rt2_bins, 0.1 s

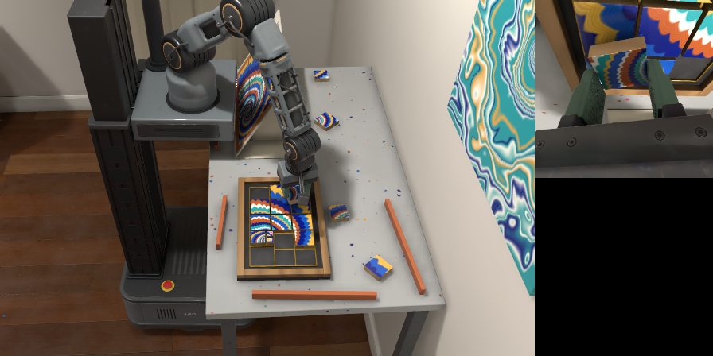R 351 -274 892, -4 16 -99, -96 -28 0, 47. Base. Camera 261 -1329 2007, 1 70 -71, 100 0 1

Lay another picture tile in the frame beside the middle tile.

0 123 107 128 128 128 117 142 128 128 128
